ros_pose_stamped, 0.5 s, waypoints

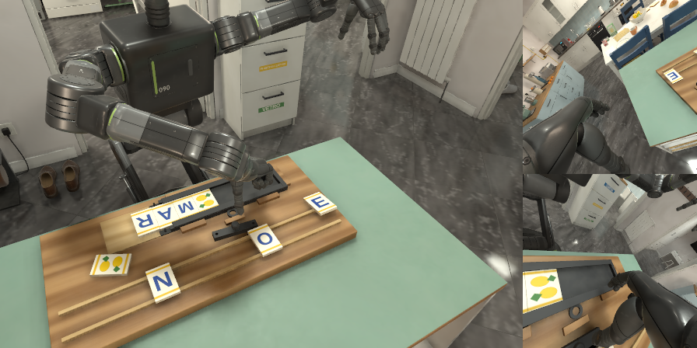R 556 -65 926, 9 6 -99, -48 88 1, 85, tips 15 -3 124, 24 96 125, 7 97 125, -10 40 66, -21 39 60. L 449 378 1151, 0 0 -100, -100 0 0, 96, tips 15 12 123, 21 -106 124, 4 -106 125, -13 -107 122, -28 -104 102. Base. Camera 1032 -425 1532, -57 47 -67, 62 78 2
right_pose: {position: {x: 0.5563, y: -0.0653, z: 0.9260}, orientation: {x: -0.247, y: 0.968, z: 0.017, w: 0.052}}
right_gripper: {position: 0.0849}
right_thumb: {thumb_x: 0.0147, thumb_y: -0.0033, thumb_z: 0.1239}
right_index: {index_x: 0.0238, index_y: 0.0964, index_z: 0.1252}
right_middle: {middle_x: 0.0067, middle_y: 0.0967, middle_z: 0.1251}
right_ring: {ring_x: -0.0098, ring_y: 0.0404, ring_z: 0.0659}
right_little: {little_x: -0.0212, little_y: 0.0387, little_z: 0.0598}
left_pose: {position: {x: 0.4486, y: 0.3780, z: 1.1510}, orientation: {x: 0.707, y: -0.707, z: 0.000, w: 0.001}}
left_gripper: {position: 0.0960}
left_thumb: {thumb_x: 0.0150, thumb_y: 0.0120, thumb_z: 0.1231}
left_index: {index_x: 0.0211, index_y: -0.1057, index_z: 0.1242}
left_middle: {middle_x: 0.0040, middle_y: -0.1062, middle_z: 0.1253}
left_ring: {ring_x: -0.0125, ring_y: -0.1069, ring_z: 0.1215}
left_little: {little_x: -0.0281, little_y: -0.1044, little_z: 0.1022}
base: {forward: 0.0000, left: 0.0000, turn_left: 0.000}

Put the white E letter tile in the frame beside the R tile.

right_pose: {position: {x: 0.6380, y: 0.0802, z: 0.9182}, orientation: {x: 0.066, y: 0.994, z: -0.004, w: 0.091}}
right_gripper: {position: 0.0851}
right_thumb: {thumb_x: 0.0149, thumb_y: -0.0035, thumb_z: 0.1240}
right_index: {index_x: 0.0238, index_y: 0.0966, index_z: 0.1251}
right_middle: {middle_x: 0.0067, middle_y: 0.0969, middle_z: 0.1251}
right_ring: {ring_x: -0.0099, ring_y: 0.0402, ring_z: 0.0657}
right_little: {little_x: -0.0209, little_y: 0.0387, little_z: 0.0599}
left_pose: {position: {x: 0.4485, y: 0.3783, z: 1.1509}, orientation: {x: 0.707, y: -0.707, z: 0.000, w: 0.002}}
